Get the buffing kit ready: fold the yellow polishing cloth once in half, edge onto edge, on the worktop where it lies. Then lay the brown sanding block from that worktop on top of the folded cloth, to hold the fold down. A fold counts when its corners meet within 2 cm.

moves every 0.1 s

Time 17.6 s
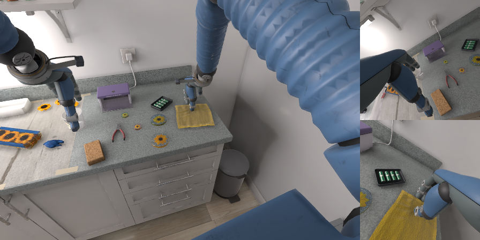C540 R515647457500600501487499599033t526545698i541604700m511603700r482565606e522499351 L403600384500600500539500408153t526517696i537333698m507332700r478331694e428457274

R501500494t500506500i500493500m500494500
R500500493501500500500t500506500i500494500m500494500
R501500494t500506500i500494500m500494500
R501501494t500506500i500493500m500494500
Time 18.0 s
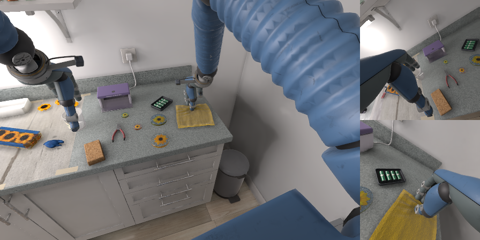C540 R516647456500600501488499599019t526551699i541596700m511596700r482565606e519499350 L403600384500600500539500408153t526517696i537333698m507332700r478331694e428457274

R500501494t500506500i500493500m500494500
R500501493t500506499i500493499m500494499
R500500493t500507499i500493499m500494499
R500500493t500506500i500494500m500495500
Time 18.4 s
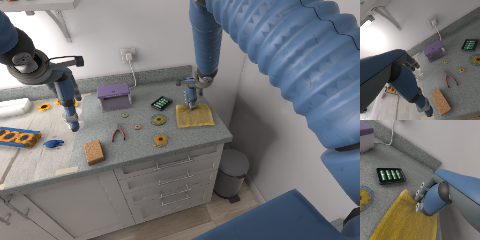C540 R516647455500600501487499599005t526557698i541588700m511588699r482565606e517499349 L403600384500600500539500408153t526517696i537333698m507332700r478331694e428457274

R500500493i500495500m500495500
R500500493t500505500i500494500m500495500
R500500493t500507499m500494499
R500500493t500505499
